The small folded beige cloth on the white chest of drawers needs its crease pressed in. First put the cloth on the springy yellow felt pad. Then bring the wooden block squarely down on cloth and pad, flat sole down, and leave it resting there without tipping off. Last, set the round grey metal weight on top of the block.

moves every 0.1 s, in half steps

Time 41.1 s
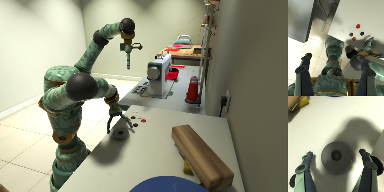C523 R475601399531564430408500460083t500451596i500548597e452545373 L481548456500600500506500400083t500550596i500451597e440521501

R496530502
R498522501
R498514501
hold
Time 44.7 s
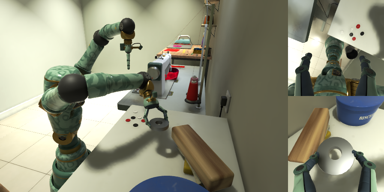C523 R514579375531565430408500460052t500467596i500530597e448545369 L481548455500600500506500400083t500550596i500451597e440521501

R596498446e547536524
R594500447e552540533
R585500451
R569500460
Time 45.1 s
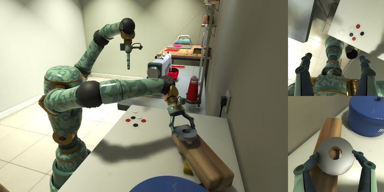C523 R533579363530565430408500460052t500467596i500530597e458552375 L482548455500600500506500400083t500550596i500451597e440521501

R553498471
R534498484
R517498493
R504498500
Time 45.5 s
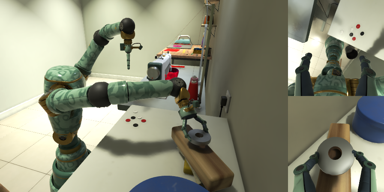C523 R541580359531564430408500460052t500467596i500530597e464555382 L481548456500600500506500400083t500550596i500451597e440521501

hold
hold
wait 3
R493496504
hold
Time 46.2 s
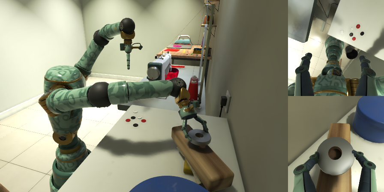C523 R540580359531564430409500460052t500467596i500530597e464555382 L481548455500600500506500400083t500550596i500451597e440521501

hold
hold
R496504502
R496512500
R494518501
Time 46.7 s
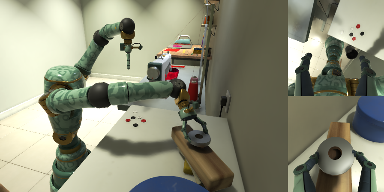C523 R540581359531564430408500460052t500467596i500530597e464556382 L481548456500600500506500400083t500550596i500451597e440521501

R494520501
R495516503
R496512502
hold
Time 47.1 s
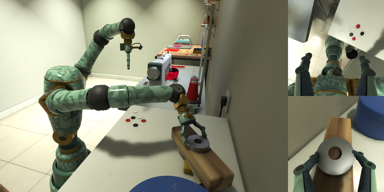C523 R540585359531564430409500460052t500467596i500530597e463557381 L481548455500600500506500400083t500550596i500451597e440521501

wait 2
R495498503t500519498i500472493
Rt500499500i500500501
R496498502t500498500i500502500
Rt500496500i500504500
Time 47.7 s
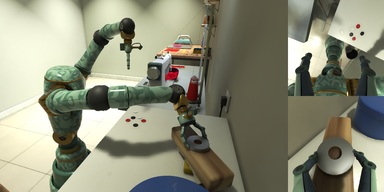C523 R540586359531564430408500460056t500464596i500532597e463557380 L481548455500600500506500400083t500550596i500451597e440521501

R496498502t500492500i500510500
Rt500485499i500518499
Rt500489500i500514500
hold
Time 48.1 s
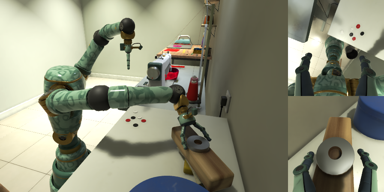C523 R540586359531564430408500460083t500451596i500547597e464557380 L481548455500600500506500400083t500550596i500451597e440521501

Ri500501500
Rt500501500
R496494502
R496486502
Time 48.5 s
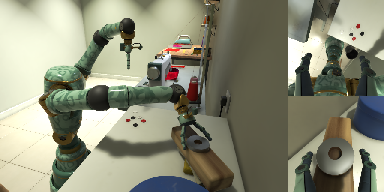C523 R540585359531564430408500460083t500451596i500548597e463557381 L481548455500600500506500400083t500550596i500451597e440521501

R495470503
R495454503
R483446507
R463446516
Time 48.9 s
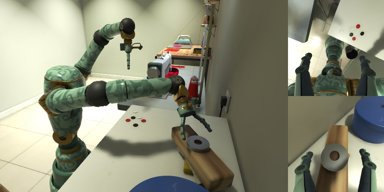C523 R538576360531564430409500460083t500451596i500548597e463554381 L481548456500600500506500400083t500550596i500451597e440521501

R443448524
R429450529
R429456529
R438464524
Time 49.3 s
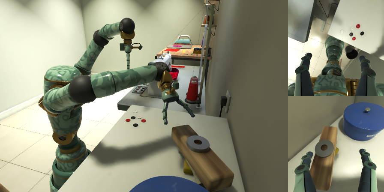C523 R525566365531564430409500460083t500451596i500548597e453547373 L481548455500600500506500400083t500550596i500451597e440521501

R454472520
R469482514
R481490508
hold
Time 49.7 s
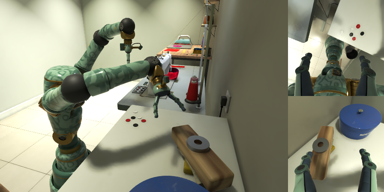C523 R519563367531564430409500460083t500451596i500548597e449545370 L481548455500600500506500400083t500550596i500451597e440521501

R496496502
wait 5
R499498503
hold
hold
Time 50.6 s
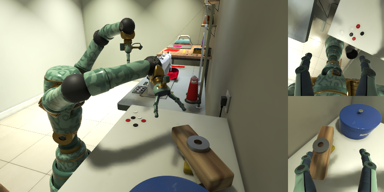C523 R519563367531564430408500460083t500451596i500548597e449545370 L481548455500600500506500400083t500550596i500451597e440521501

R496498502
hold
hold
hold
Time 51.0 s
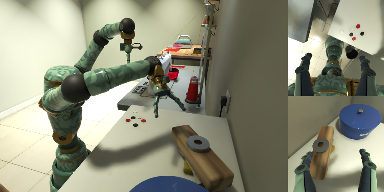C523 R519563367531564430408500460083t500451596i500548597e449545370 L481548455500600500506500400083t500550596i500451597e440521501

hold
hold
hold
hold
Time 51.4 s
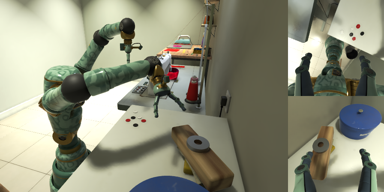C523 R519563367531564430408500460083t500451596i500548597e449545370 L481548455500600500506500400083t500550596i500451597e440521501

done
